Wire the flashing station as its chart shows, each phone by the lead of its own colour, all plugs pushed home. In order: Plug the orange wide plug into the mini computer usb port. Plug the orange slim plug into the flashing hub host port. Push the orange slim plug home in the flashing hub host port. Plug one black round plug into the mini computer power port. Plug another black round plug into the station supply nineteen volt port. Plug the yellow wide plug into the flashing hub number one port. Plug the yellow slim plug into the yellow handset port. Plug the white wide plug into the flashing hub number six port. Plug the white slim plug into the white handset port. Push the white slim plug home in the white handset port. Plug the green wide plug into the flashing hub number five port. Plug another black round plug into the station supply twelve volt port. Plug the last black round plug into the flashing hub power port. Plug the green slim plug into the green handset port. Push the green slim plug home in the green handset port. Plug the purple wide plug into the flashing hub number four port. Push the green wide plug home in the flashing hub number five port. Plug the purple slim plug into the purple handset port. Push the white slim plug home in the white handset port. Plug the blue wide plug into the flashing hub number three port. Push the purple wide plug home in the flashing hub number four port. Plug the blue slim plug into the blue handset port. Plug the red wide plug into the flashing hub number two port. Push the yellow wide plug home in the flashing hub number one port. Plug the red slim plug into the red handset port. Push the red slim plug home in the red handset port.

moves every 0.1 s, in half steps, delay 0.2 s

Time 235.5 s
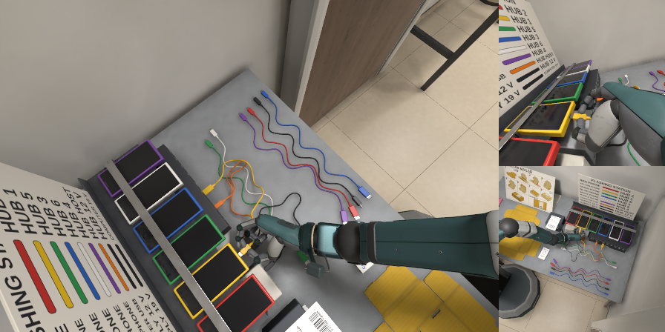C571 R487653246430550449444505583001t516535606i522557608m507545563e587552245

R500500500t503512493i501488492m500500499
R500500500500500500500t503509495i501491494
hold
Rt503509496
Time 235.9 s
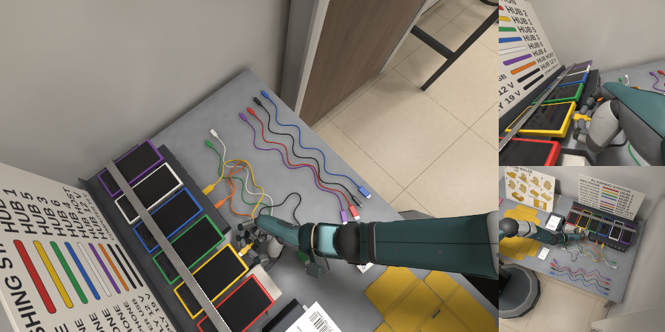C571 R487652246430550449444505583001t515535606i518558609m507545563e587552245

Ri502490494m500500501
Rt502510495
Rt503512494i502488493
Rt503515492i502486491
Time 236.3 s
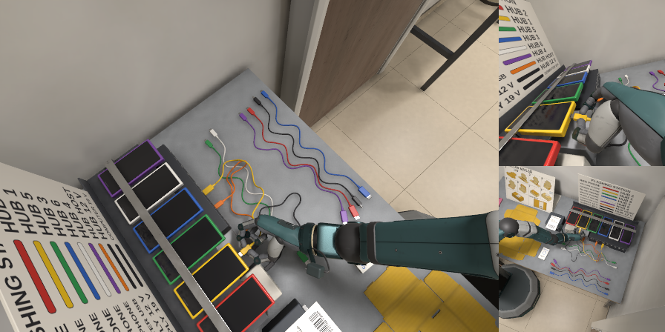C571 R487653246430550449444505583001t516535606i519558608m507545562e587552245

R499498498t503517491i501484490
Rt503518490i500483489
Rt505519489i503482488
R497498499i503482487
